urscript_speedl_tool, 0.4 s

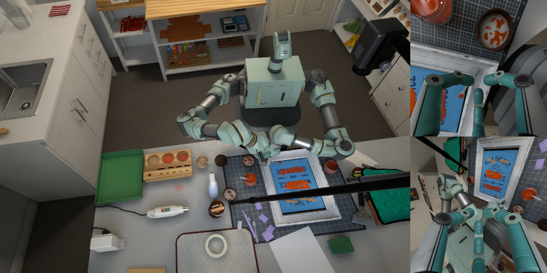R 210 889 490, 63 77 15, -76 56 34, 19, tips 0 -18 147, 15 9 146, -15 9 146. L 260 1226 626, -11 99 2, -76 -9 64, 20, tips 0 18 133, 15 -9 132, -16 -9 132. Base. Camera 1280, -6 84 53, 100 7 0

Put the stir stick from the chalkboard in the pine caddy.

speedl(in_tool([0.000, 0.000, 0.000, 0.00, 0.00, 0.00]), a=5) # right
rq_move(219) # right
set_thumb([0.000, 0.000, 0.000]) # right
set_index([0.000, 0.000, 0.000]) # right
set_middle([0.000, 0.000, 0.000]) # right
speedl(in_tool([0.008, -0.007, 0.060, 0.00, 0.01, -0.05]), a=5) # left
rq_move(219) # left
set_thumb([0.000, 0.000, 0.000]) # left
set_index([0.000, 0.000, 0.000]) # left
set_middle([0.000, 0.000, 0.000]) # left
set_base([0.000, 0.000, 0.000])
